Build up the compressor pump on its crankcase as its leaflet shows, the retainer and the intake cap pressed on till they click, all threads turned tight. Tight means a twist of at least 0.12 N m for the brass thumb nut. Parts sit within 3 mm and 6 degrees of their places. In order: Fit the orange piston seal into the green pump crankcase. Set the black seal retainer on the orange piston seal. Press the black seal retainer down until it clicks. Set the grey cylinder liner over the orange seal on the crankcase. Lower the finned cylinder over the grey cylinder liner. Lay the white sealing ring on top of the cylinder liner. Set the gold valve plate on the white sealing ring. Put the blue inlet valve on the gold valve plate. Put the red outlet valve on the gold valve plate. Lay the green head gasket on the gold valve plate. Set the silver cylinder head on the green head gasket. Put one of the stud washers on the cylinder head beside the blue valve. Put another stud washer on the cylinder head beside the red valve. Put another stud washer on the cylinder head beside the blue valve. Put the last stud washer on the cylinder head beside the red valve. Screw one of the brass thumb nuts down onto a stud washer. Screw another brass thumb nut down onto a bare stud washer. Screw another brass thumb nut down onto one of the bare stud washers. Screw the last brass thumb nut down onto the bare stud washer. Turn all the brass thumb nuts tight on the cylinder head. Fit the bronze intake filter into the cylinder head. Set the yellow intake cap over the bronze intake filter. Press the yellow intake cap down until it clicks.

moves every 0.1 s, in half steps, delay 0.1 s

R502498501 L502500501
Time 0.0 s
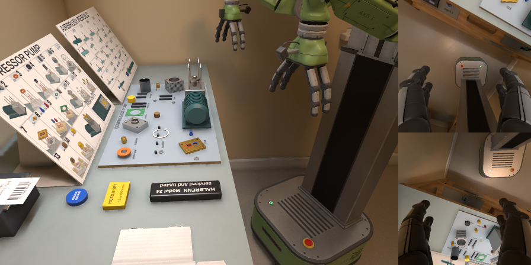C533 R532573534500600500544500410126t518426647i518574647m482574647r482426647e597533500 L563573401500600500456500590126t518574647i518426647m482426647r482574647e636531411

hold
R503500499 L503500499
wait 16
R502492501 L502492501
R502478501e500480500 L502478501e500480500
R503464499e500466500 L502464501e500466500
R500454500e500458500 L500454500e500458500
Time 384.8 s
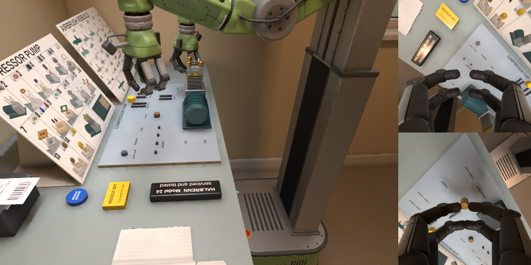C533 R486588497493600500592506462010t518488631i518514631m482506630r482494630e565531514 L467568400500600500431500573015t519515631i518484631m482485630r482515630e541526411

R503434499509396493500
R503436497508396492500
R508440492506396490500
R511446489506396490500
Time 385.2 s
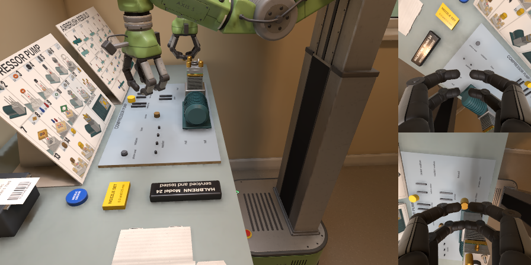C533 R486575497497600502594502534010t518488631i518514631m482506630r482494630e562523514 L467568400500600500431500573015t519515631i518484631m482485630r482515630e541526411

R517454485504396491500e493472497
R521460481502396490500e493490497
R526468474500398489500e494496498
R529474471501398487500e497494497
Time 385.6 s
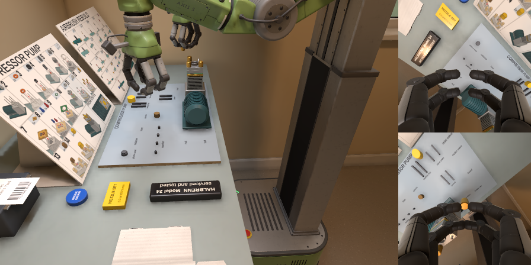C533 R490566494501600505546495589010t518488631i518514631m482506630r482494630e561519513 L467568400500600500431500573015t519515631i518484631m482485630r482515630e541526411

R536480465501396487500e501492498
R540488460499396487500e504488500 Le500500500
R541494459496400488500e506488500 Le500502500
R541498459496406488500e506488500 Le498504499
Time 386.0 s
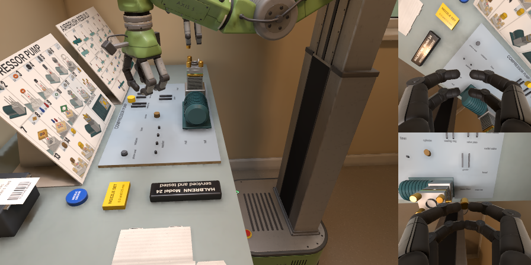C533 R497562486506600508473494596010t518488631i518513631m482506630r482494630e562517513 L467568400500600500431500573015t519515631i518484631m482485630r482515630e541526411

R536498465496424490500e503494499
R527500477497448492500
R514500488498472495500
R506500496499488497500
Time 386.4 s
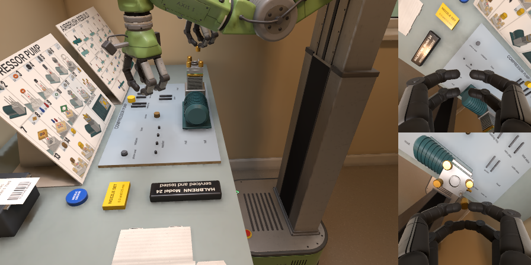C533 R503562480508599509431499572010t518488631i518513631m482506630r482494630e563515513 L467568400500600500431500573015t519515631i518484631m482485630r482515630e541527411

hold
hold
R504498502
hold
hold
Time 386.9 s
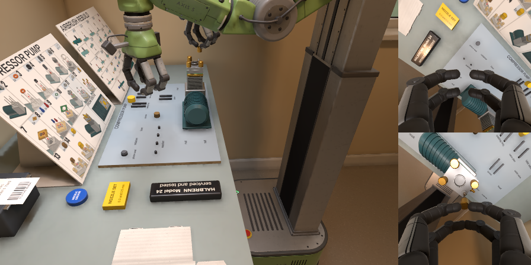C533 R504562479508599509429500571010t518488631i518513631m482506630r482494630e563515513 L467568400500600500431500573015t519515631i518484631m482485630r482515630e541527411

hold
R499510497
R497520497
R499528497
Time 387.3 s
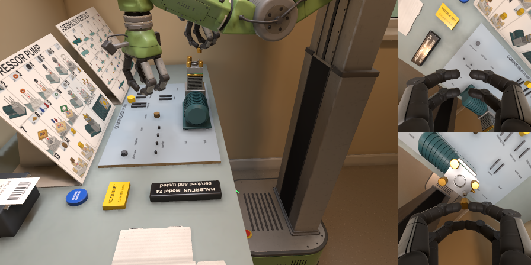C533 R503564479508599509429500571010t518488631i518513631m482506630r482494630e563517513 L467568400500600500431500573015t519515631i518484631m482485630r482515630e541527411

R501528498
R502524501
R502516501t500505497i500491495
hold
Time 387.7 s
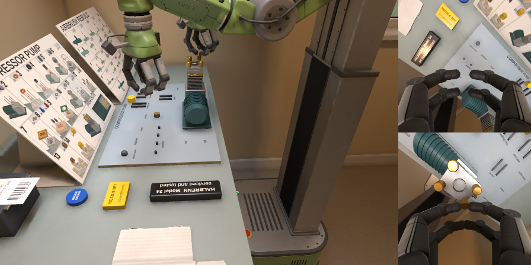C533 R503569479508599509429500571010t518488631i518513631m482506630r482494630e563520513 L467568400500600500431500573015t519515631i518484631m482485630r482515630e541527411

R502502501
hold
hold
R507502494500548500500e498496499
R511502489500596500500e498500499
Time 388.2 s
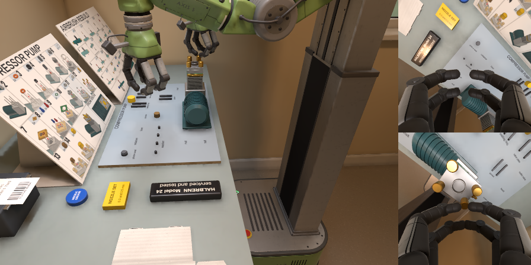C533 R503569478509599508438500578010t518488631i518514631m482506630r482494630e563520513 L467568400500600500431500573015t519515631i518484631m482485630r482515630e541526411

R508502486498620499500e500506500
R506500485498622499500e502512501
R502500484500622500500
R498502484500622500500
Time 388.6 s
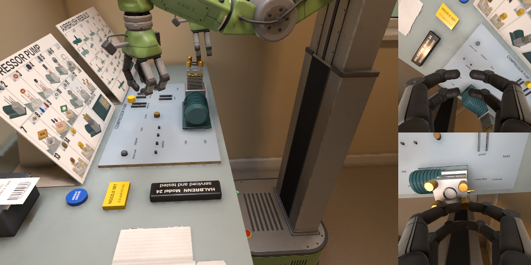C533 R504569475512599498519500598010t518487631i518513631m482506630r482494630e563522513 L467568400500600500431500573015t519515631i518484631m482485630r482515630e541527411

R495500485500622500500
R492500488500620500500
R489500491500620500500
R488500493500620500500e502528501 Le500498500
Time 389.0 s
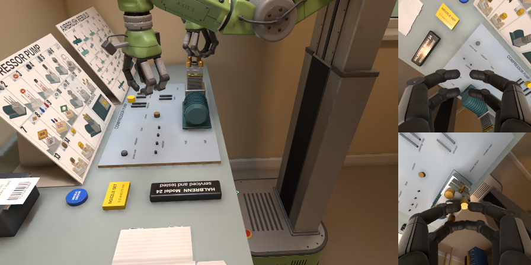C533 R502569472505599490587500549010t518487631i518513631m482506630r482494630e563531513 L467568400500600500431500573015t519515631i518484631m482485630r482515630e541527411

R486500496498622499500
R487500501498620499500
R485500505500620500500
R486500507500620500500
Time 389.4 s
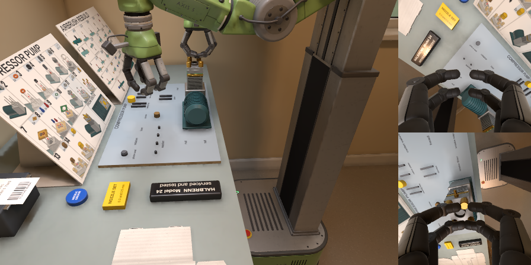C533 R498569471496599489594500466010t518487631i518513630m482506630r482494630e563536514 L467568400500600500431500573015t519515631i518484631m482485630r482515630e541527411

R489500511500622500500
R492500514500620500500
R496500516500622500500e500502500
R498500516500622500500e500492500
